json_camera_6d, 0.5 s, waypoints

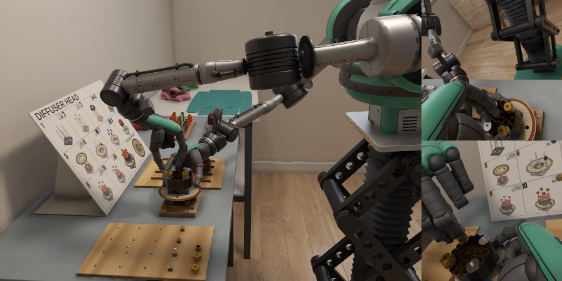R -76 109 936, -7 77 -63, -100 -2 9, 44, tips 18 7 125, 16 88 126, 6 44 72, -10 41 64, -21 39 58. L -100 54 875, 2 94 34, -81 22 -55, 24, tips 15 -27 124, 24 -66 125, 6 -67 125, -10 -40 66, -22 -39 60. Base. Camera 1296, -2 -94 -34
{"right": {"position": [-0.076, 0.109, 0.936], "rotation": [-0.054, -0.637, -0.769, -0.996, -0.020, 0.086], "gripper": 0.044, "thumb": [0.018, 0.007, 0.125], "index": [0.016, 0.088, 0.126], "middle": [0.006, 0.044, 0.072], "ring": [-0.010, 0.041, 0.064], "little": [-0.021, 0.039, 0.058]}, "left": {"position": [-0.100, 0.054, 0.875], "rotation": [0.588, 0.259, -0.767, -0.809, 0.217, -0.547], "gripper": 0.024, "thumb": [0.015, -0.027, 0.124], "index": [0.024, -0.066, 0.125], "middle": [0.006, -0.067, 0.125], "ring": [-0.010, -0.040, 0.066], "little": [-0.022, -0.039, 0.060]}, "base": [0.000, 0.000, 0.000]}

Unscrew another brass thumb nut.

{"right": {"position": [-0.076, 0.112, 0.937], "rotation": [-0.056, -0.632, -0.773, -0.996, -0.017, 0.087], "gripper": 0.043, "thumb": [0.015, 0.007, 0.125], "index": [0.015, 0.087, 0.126], "middle": [0.006, 0.044, 0.072], "ring": [-0.010, 0.041, 0.063], "little": [-0.021, 0.039, 0.058]}, "left": {"position": [-0.101, 0.071, 0.881], "rotation": [0.588, 0.257, -0.767, -0.809, 0.213, -0.548], "gripper": 0.024, "thumb": [0.015, -0.028, 0.124], "index": [0.024, -0.067, 0.126], "middle": [0.006, -0.067, 0.125], "ring": [-0.010, -0.040, 0.066], "little": [-0.021, -0.039, 0.060]}, "base": [0.000, 0.000, 0.000]}
